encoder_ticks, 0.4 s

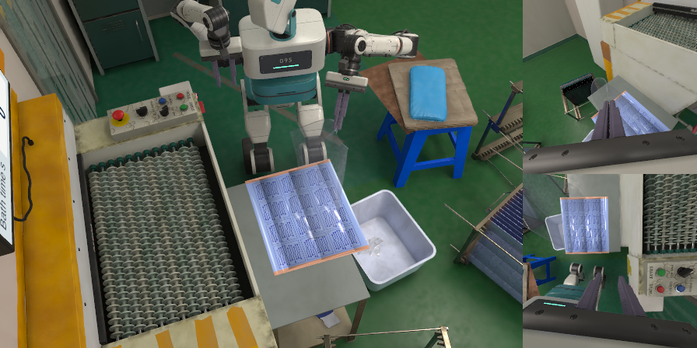R joints 166 21 -138 64 -28 115 -153, 377 -227 1157, 0 0 -100, 0 -100 0, 39. L joints 120 37 -78 91 -89 83 35, 568 115 1089, 64 -28 -72, -40 -92 0, 2. Torso joints 165. Camera 1590 -163 2361, -56 1 -83, 10 99 -6
3932,2283,474,2781,1732,3360,305,39,3419,2468,1162,3079,1034,2988,2446,2,165

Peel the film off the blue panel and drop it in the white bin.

3932,2283,474,2781,1732,3360,306,39,3427,2584,1178,3103,1053,3045,2404,0,165
